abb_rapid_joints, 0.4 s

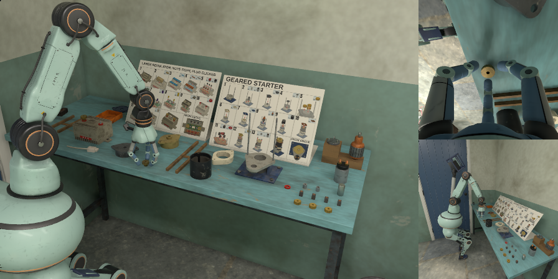R joints 28 13 129 10 30 2, 297 -171 23, 0 0 -100, 78 -62 0, 39, tips 0 -28 147, 23 14 146, -24 13 147. Torso joints 181. Base. Camera -837 -961 783, 81 38 -44, 43 -90 1
MoveAbsJ [28.0,12.6,128.8,10.3,29.7,2.1], vmax, fine, tool0;
g_MoveTo 39.1;
Set_thumb [0.0,-27.9,146.8];
Set_index [23.4,13.9,146.2];
Set_middle [-24.0,13.4,147.2];
Set_torso [180.8];
Set_base [0.0,0.0,0.0];

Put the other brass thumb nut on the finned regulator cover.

MoveAbsJ [28.0,12.8,129.0,10.4,29.2,1.9], vmax, fine, tool0;
g_MoveTo 28.5;
Set_thumb [0.0,-21.8,146.9];
Set_index [20.4,11.9,147.2];
Set_middle [-18.0,10.4,147.2];
